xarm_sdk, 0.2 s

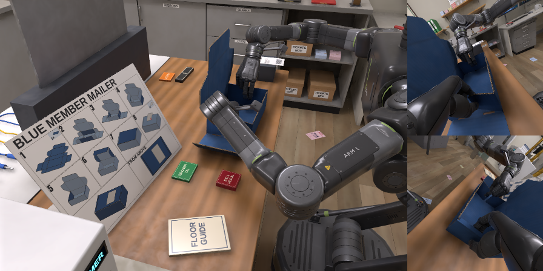R 465 -115 48, 4 -3 -100, 4 100 -3, 8, tips 16 37 123, 23 60 124, 6 60 123, -10 43 53, -22 42 51. L 463 109 44, -17 -26 -95, -21 95 -22, 0, tips 10 -46 123, 16 -56 126, 7 -45 62, -11 -42 56, -22 -42 51. Base. Camera 300 948 637, 25 -77 -59, -95 -31 0
right.set_servo_cartesian([465.1, -115.4, 47.9, -178.5, 2.2, 177.8])
right.set_gripper_position(70)
right.move_thumb(16.0, 37.2, 123.3)
right.move_index(22.6, 60.4, 123.5)
right.move_middle(6.0, 59.8, 123.4)
right.move_ring(-9.7, 43.0, 52.9)
right.move_little(-22.0, 42.1, 50.6)
left.set_servo_cartesian([463.3, 108.7, 43.8, -166.9, -12.4, -170.5])
left.set_gripper_position(0)
left.move_thumb(10.0, -45.9, 122.8)
left.move_index(16.4, -56.1, 125.6)
left.move_middle(6.5, -45.4, 62.5)
left.move_ring(-10.5, -41.8, 55.5)
left.move_little(-21.8, -41.5, 51.3)
base.move(0.0, 0.0, 0.0)

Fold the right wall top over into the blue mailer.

right.set_servo_cartesian([463.5, -118.5, 26.8, -178.0, 0.0, 177.5])
right.set_gripper_position(0)
right.move_thumb(16.0, 46.0, 120.4)
right.move_index(22.6, 61.3, 123.5)
right.move_middle(5.9, 58.5, 123.0)
right.move_ring(-9.9, 42.2, 55.9)
right.move_little(-21.5, 42.0, 51.2)
left.set_servo_cartesian([461.8, 110.4, 30.1, -168.0, -14.5, -170.2])
left.move_thumb(17.2, -59.0, 117.3)
left.move_index(19.2, -37.8, 118.1)
left.move_middle(6.5, -45.4, 62.3)
left.move_ring(-10.3, -42.4, 56.0)
left.move_little(-21.2, -41.1, 51.6)
base.move(-0.1, 0.0, 0.0)
